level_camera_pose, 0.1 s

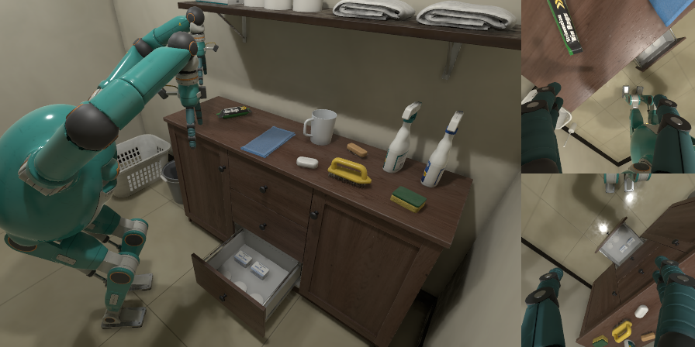R -193 398 774, 0 100 0, -11 0 99, 126, tips 0 -75 146, 12 74 147, -12 74 147. L -258 395 1296, 0 100 0, 11 0 -99, 126, tips 0 75 145, 12 -74 147, -12 -74 147. Camera 1359, 0 58 81, 100 -1 0
R452600444500600500489500599126t500500500i500500500m500500500 L436599574500600500511500401126t500500500i500500500m500500500

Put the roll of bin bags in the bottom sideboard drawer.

Lt500499500i500501500m500501500
